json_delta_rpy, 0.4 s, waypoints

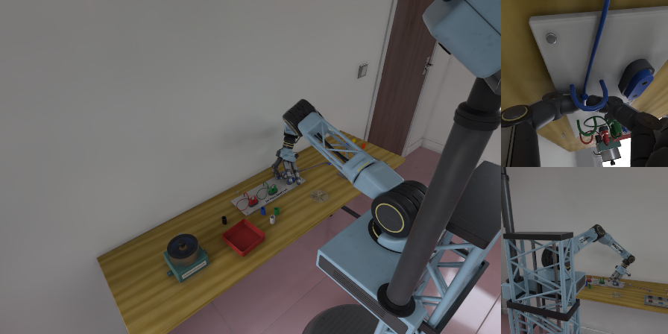R 789 -184 19, -17 49 -86, -98 5 22, 5, tips 0 -16 157, 30 124 157, 0 12 160, -30 124 158. Base. Camera -171 717 1051, 65 -48 -59, -62 -79 -5

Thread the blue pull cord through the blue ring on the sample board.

{"arm": {"position": {"x": 0.1, "y": 5.5, "z": 5.8}, "rotation": {"roll": 0.0, "pitch": 0.1, "yaw": 0.0}, "grip": 0.00, "thumb": {"thumb_x": 0.0, "thumb_y": 0.3, "thumb_z": -0.5}, "index": {"index_x": 0.0, "index_y": -11.2, "index_z": 9.1}, "middle": {"middle_x": 0.0, "middle_y": -4.0, "middle_z": -2.0}, "ring": {"ring_x": 0.0, "ring_y": -10.5, "ring_z": 8.0}}}
